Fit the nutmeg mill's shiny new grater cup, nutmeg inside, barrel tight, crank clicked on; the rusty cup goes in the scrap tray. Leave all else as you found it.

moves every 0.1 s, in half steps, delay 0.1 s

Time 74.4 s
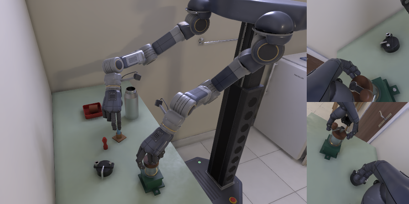C532 R467643432500600500505500400054t515512624i524581625m506582626r490540566l479539560e496603527 L503651389500600501571499570068t515494624i523412625m506412625r490460565l478460559e565620467

L499500502500400500500
L499500502499398497500
L499498502499396497500
L500496500499394497500
L500496500499392497500e427436450
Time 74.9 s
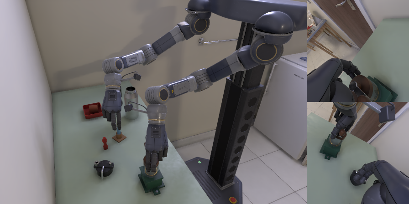C532 R467643432500600500505500400054t515512624i524581625m506582626r490540566l479539560e496603527 L502652389500600501483499598068t515494624i523412625m506412625r490460566l478460559e553608469

L501498498498390499500
L501496498498394499500t500496500i500504500m500504500
L504496498500408500500t500495500i500505500m500505500
L503496499500428500500t500495500i500505500m500505500
L504498500500456500500t500496500i500505500m500505500
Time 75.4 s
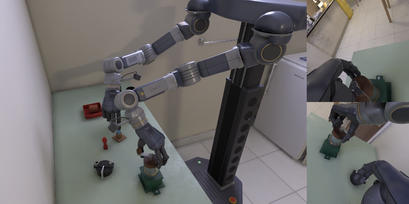C532 R467643432500600500505500400054t515512624i524581625m506582626r490540566l479539560e496603527 L502651389500600500410500544060t515491624i523416625m506416625r490460566l478460559e538593449

L504498500500480500500t500496500i500505500m500505500
L503498502502492501500t500496500i500505500m500505500
Lt500501500i500501500m500505500
Lt500495500i500503500m500503499
Lt501483498i499508499m500507498r500500497l501500498
